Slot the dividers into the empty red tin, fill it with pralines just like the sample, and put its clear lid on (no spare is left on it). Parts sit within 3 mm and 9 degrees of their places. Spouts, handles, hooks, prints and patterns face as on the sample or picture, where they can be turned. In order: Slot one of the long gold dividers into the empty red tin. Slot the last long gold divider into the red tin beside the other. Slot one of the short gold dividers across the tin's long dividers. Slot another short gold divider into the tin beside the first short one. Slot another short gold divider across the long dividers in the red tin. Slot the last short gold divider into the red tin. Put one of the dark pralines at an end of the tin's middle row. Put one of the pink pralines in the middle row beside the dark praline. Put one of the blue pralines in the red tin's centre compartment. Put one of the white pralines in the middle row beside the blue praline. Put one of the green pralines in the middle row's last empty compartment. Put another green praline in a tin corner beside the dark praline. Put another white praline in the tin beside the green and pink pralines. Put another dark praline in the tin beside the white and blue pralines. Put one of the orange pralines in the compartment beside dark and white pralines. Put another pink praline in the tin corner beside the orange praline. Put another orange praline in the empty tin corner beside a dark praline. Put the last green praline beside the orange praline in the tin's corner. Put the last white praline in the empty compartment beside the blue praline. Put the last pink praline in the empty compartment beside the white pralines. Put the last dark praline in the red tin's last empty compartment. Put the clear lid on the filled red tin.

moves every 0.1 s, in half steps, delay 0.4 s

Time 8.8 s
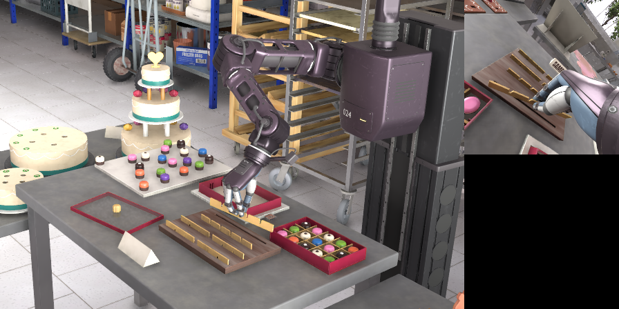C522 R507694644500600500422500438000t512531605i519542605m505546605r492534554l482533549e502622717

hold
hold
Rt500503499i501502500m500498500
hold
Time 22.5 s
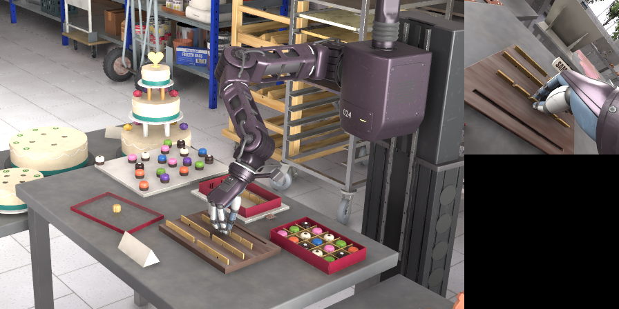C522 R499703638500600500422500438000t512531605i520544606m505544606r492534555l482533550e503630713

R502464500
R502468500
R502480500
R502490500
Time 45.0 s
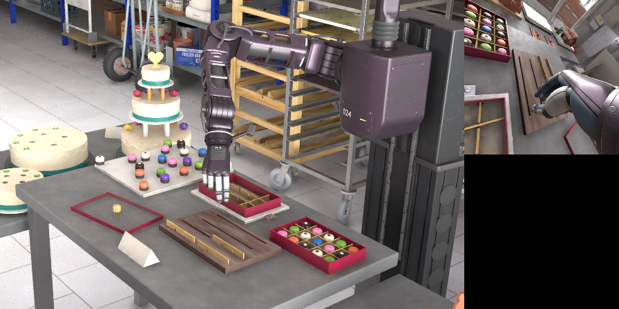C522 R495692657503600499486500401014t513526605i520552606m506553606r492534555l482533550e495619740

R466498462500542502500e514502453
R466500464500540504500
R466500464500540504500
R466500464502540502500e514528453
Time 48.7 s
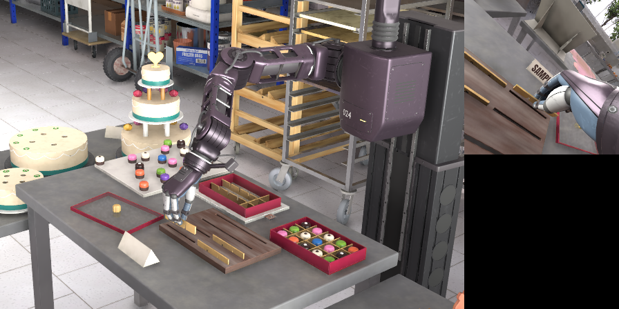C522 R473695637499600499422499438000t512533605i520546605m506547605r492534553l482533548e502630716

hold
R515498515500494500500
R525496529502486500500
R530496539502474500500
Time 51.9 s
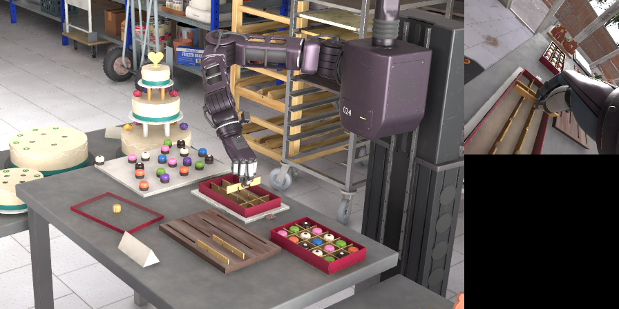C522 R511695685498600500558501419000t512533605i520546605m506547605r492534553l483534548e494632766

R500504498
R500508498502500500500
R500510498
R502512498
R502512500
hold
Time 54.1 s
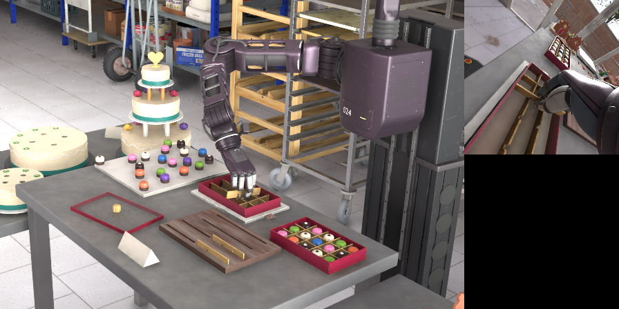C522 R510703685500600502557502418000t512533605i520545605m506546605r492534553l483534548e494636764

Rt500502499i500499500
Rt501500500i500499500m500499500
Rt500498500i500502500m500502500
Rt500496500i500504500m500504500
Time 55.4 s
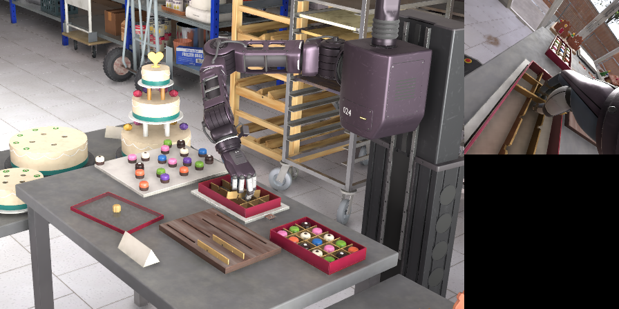C522 R510704685500600502557502418008t512529605i520549605m506549605r492534555l482533549e494637764

R504492500492496506500
R502498498498498502500
R502500498
hold
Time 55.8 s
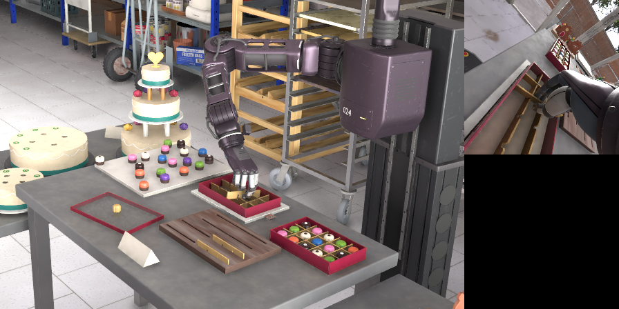C522 R510702685491599493561500421007t512529604i520549605m506549605r492534555l482533550e495635768

hold
R502498500
Rt500504500i500495500m500495500
R502498500
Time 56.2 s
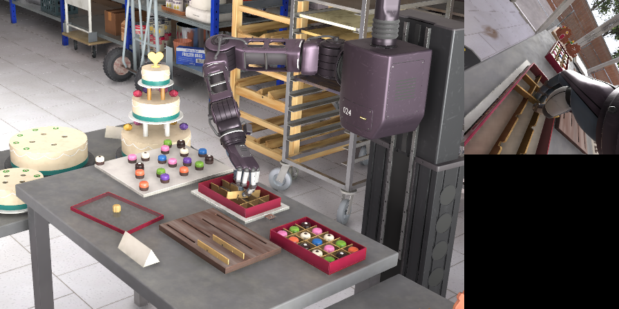C522 R510701685489599491562500422007t512529604i520549605m506549605r492534555l482533550e495635768

R502498500t500504500i500494500
Ri500496499m500496500
Rt501504499m499498499l500500499
Rt501506498r500500498l500500498
R502500500502500500500t501508497i499497499m499497498
R500498498508500494500r500500497l501500498
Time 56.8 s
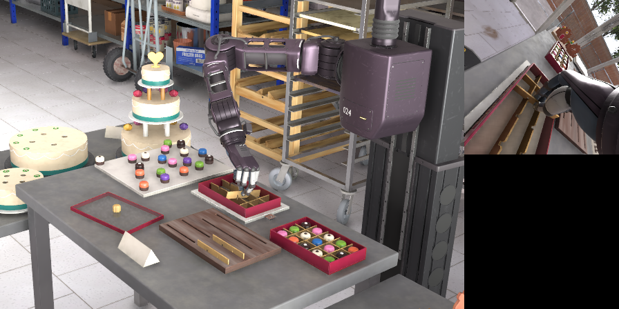C522 R510701685489599491562500422001t512532605i520545606m506545605r492534555l482533550e495635768

R500494496511500487500i499496499l501500498e495492482
R500494494513500483500t500506498r500500498
R500494494513500483500
R500494496509500488500r499500498l500501499
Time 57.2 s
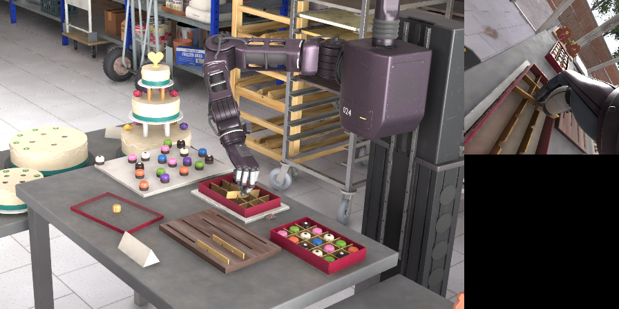C522 R510701686490599492562500422000t513533604i520544606m505545605r492534554l482533548e495635767

hold
hold
hold
R504502500498500504500i499495498r500501499l500501499
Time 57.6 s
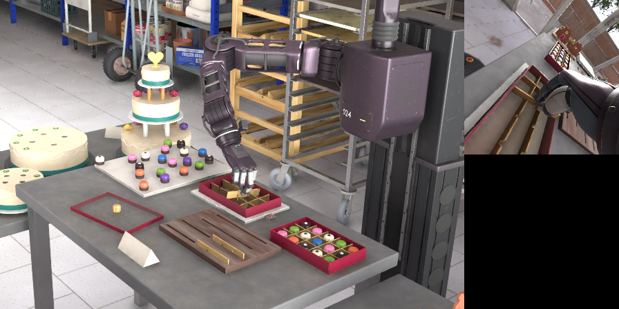C522 R510700685501600501562500422000t513532604i520544606m505544605r492534552l483533547e494635764

R504504500496500506500t500505499i499496499m500498499
Rt500502500i500499500m500499500l501500500
R502500500498500502500t500499500i500501500m500501500r500499501l500499501
Rt500497500i500504500m500504500
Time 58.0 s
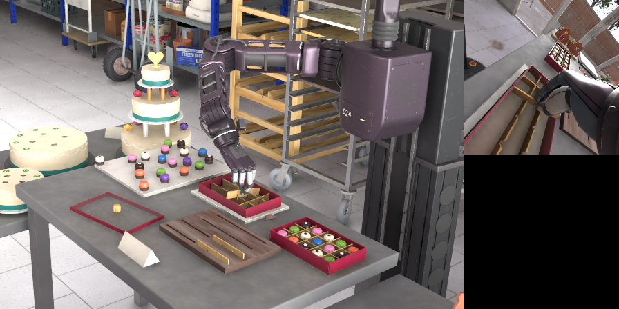C522 R510700685501600501562500422000t512532604i520544606m505544605r491534550l482534546e494635764

Ri501506501
Ri500503500
Rt500500499i499504499m500502500r500500501l501500501
Rt501500500i499501499m500502500r500500503l501499502
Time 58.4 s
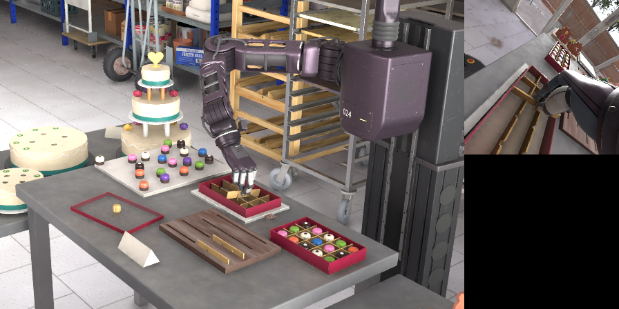C522 R510701685499600499562500422002t512531605i521545606m505545605r492534551l482533546e494635764

R500498498l501500503
R487496489494500506500r500501503l500500502
R475496477491500512500r500500502
R471496471489500515500l500500501
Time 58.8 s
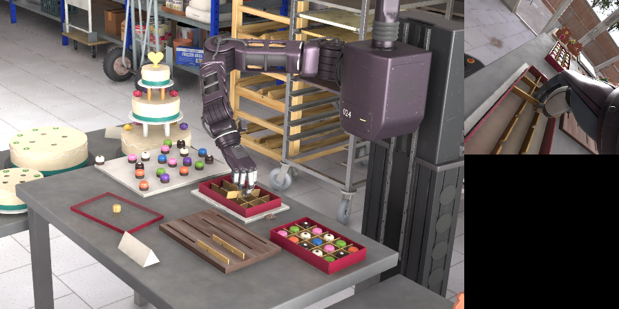C522 R510701685499600499562500422007t512530604i520550606m505549605r492534552l482533547e494635764

R475494473491500512500t499500500
R485496485492500508500
R496498494
hold
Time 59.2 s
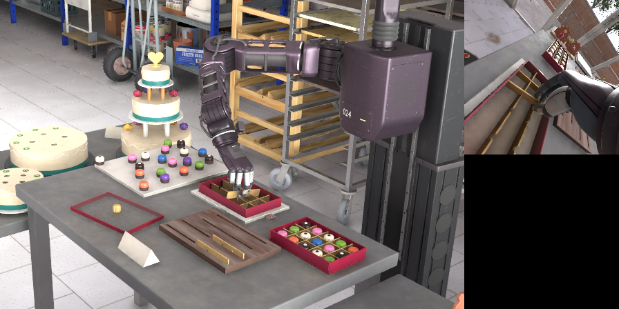C522 R506700682493600495562500422008t513529605i520550606m505550605r492534555l482533549e494635763

hold
R502500500
Rt500505500i500494500m500495500
R504500502
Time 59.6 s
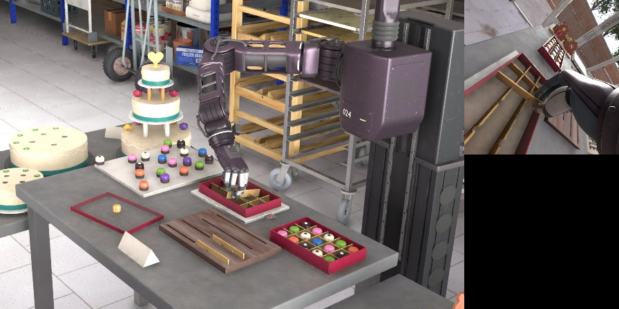C522 R503700680489599491562500422008t512529605i520550606m505550605r492534555l482533550e494636763

Rt500505500i500493499
R502500500t500505500i499495499m500495500
Rt501505498m500498499
Rt502510496i498496498m500497498r500500498l500500498
Rm500497497l501500498
R504502498502500500500t501511496i499494498m500495497r500500497
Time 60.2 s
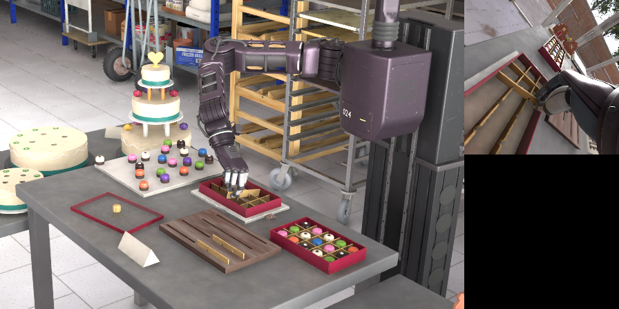C522 R504700680489599491562500422001t512532605i521545606m505546605r492534555l482533550e494636763

R502504498504500498500t501510497l501501498
R502506498506500494500r500500498
R502506498506500494500
R502508496506500494500m499495498r500500498l500500498
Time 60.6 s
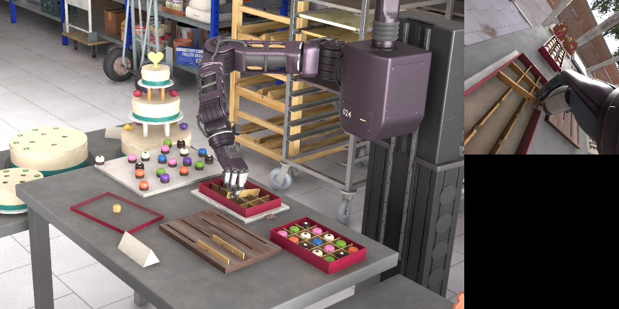C522 R503700680489599491562500422000t512534604i520545606m506545605r492534553l482533548e494636763

R500506496504500494500
R500506498504500494500
R500506498506500494500r500500498l500500498
R500508498506500494500
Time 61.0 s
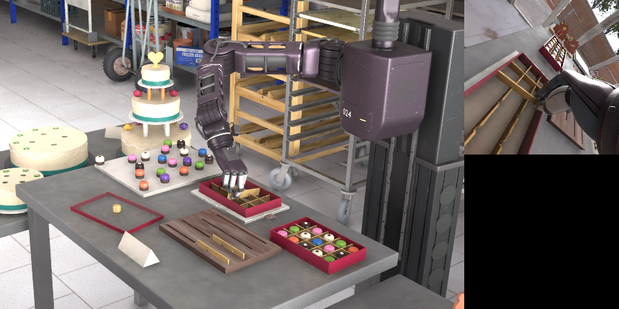C522 R504701680493600495562500422000t512533605i521543606m506545605r492534551l483534546e494637761

R500508498506500494500
R502506498504500496500
R502506500504500498500t502511496r500501499l500501499
hold
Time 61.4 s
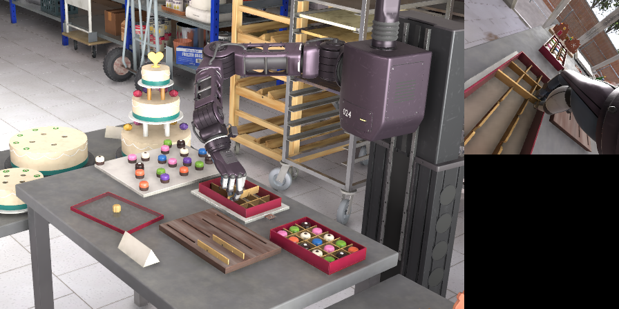C522 R503703679498600498562500422000t512533605i521543606m505545605r492533549l482534544e494639759

hold
hold
R502500498m499494497r500501499
hold
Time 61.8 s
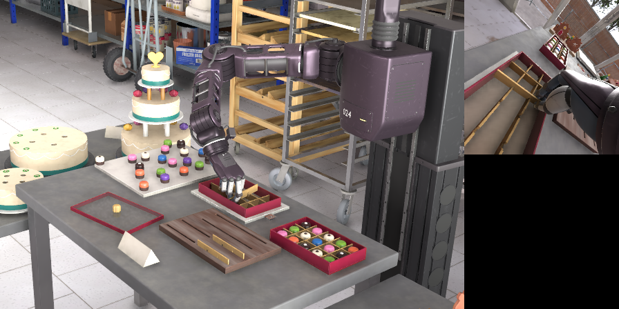C522 R503704679501600501562500422000t512533605i521543606m506545605r492534548l482534543e494640758

R502498500498504500500
R500498500494512498500e501492516
R498498502490520499500
R498498502488522499500
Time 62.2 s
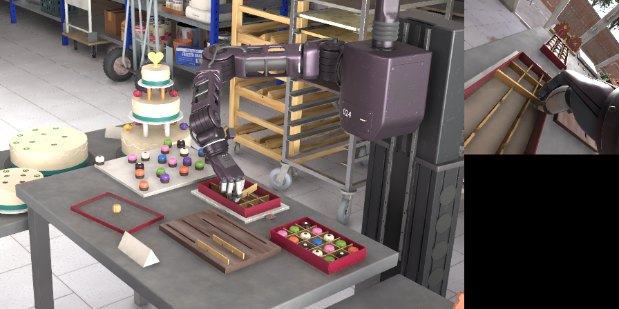C522 R503704679501600501562500422000t512534605i521543606m505546605r492535547l482535543e494640757

R500498502490518499500
hold
hold
hold
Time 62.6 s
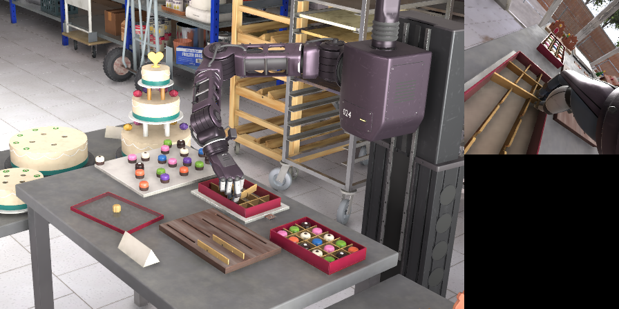C522 R503704679502600497555496416000t512534605i521543606m505546605r492535547l482535542e494639761

Rt501505498i499498499m500497498
Rt500501500i500499500m500500501
Rt500498500i500502500m500502500
Rt500496500i501505500m500504500
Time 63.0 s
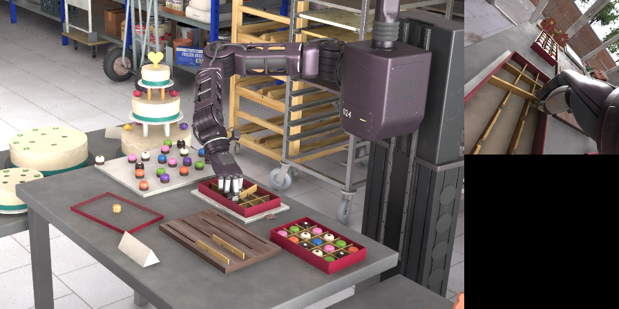C522 R503704680502600493550493413000t512533605i521543606m505546605r492535547l482535542e494639763

Rt500495500i500509500m500506499r500500501l500500501
Rt500495499i500506498r500499505l500499502
Rt500498500i499507499m500503500r500499504l500498505
Ri499502499l500499504
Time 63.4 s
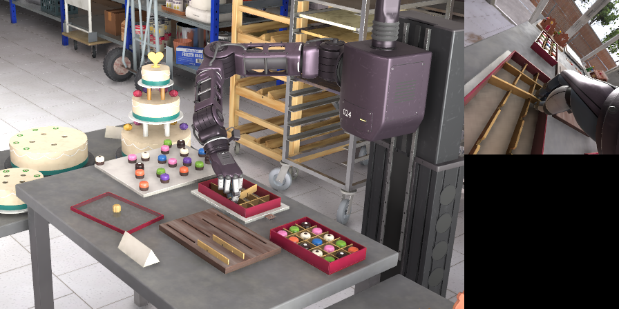C522 R503704680502600493550493413001t512532605i521544606m505547606r492535547l482535542e494639763

R504490500r500500502
R504478502
R510474505502494500500l501500501
R519480513508484500500m500499500r500500504l501500503
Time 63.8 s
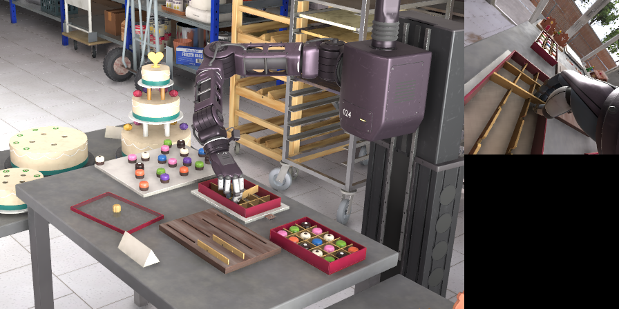C522 R503704680502600493550493413012t512527604i520551605m505552605r492534551l482533546e494639763

R525490519512474497500r500500502l500500501
R529498521516468495500l500500502
R525506519514472495500m500499500r500500501
R519516513
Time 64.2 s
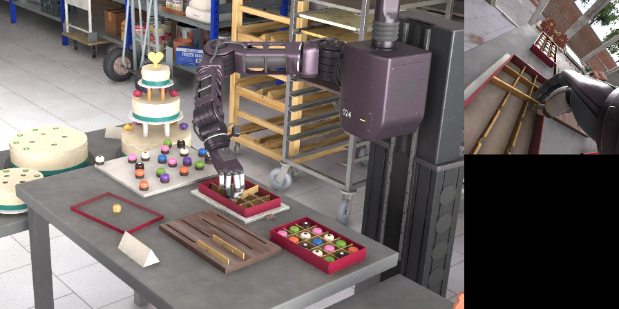C522 R504700681502600494552494415011t512528605i520551605m505552605r492534552l482533548e494637764

R512516507
R506510504
hold
R502500500
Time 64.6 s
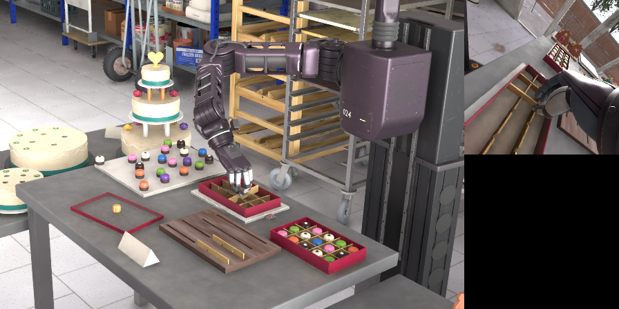C522 R509700685505600504567499426011t512528605i520551605m505551605r492534555l482533550e494638761

hold
Rt500506500i500495500m500495500
hold
Ri500495500m500495500
